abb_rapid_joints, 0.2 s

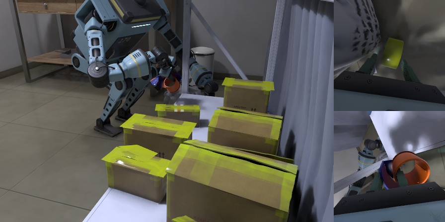R joints 83 37 -51 118 75 -67 -121, 502 -39 457, 1 71 -71, -1 -71 -71, 33. L joints 80 21 -55 47 48 -67 -74, 555 279 112, -14 1 -99, 99 -7 -14, 68. Torso joints 22. Base. Camera 1285 -1308 899, -51 76 -40, 83 55 0
T_ROB_R: MoveAbsJ [82.9,37.1,-51.2,117.7,74.6,-67.0,-121.0], vmax, fine, tool0;
T_ROB_R: g_MoveTo 33.1;
T_ROB_L: MoveAbsJ [80.0,21.2,-55.5,46.6,48.0,-67.3,-74.2], vmax, fine, tool0;
T_ROB_L: g_MoveTo 67.5;
Set_torso [21.9];
Set_base [0.0,0.0,0.0];

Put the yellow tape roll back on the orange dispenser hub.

T_ROB_R: MoveAbsJ [82.9,37.1,-51.1,117.6,74.7,-67.1,-120.9], vmax, fine, tool0;
T_ROB_R: g_MoveTo 0.4;
T_ROB_L: MoveAbsJ [80.3,20.2,-55.5,44.3,48.0,-66.3,-75.1], vmax, fine, tool0;
Set_base [0.0,-0.2,0.0];
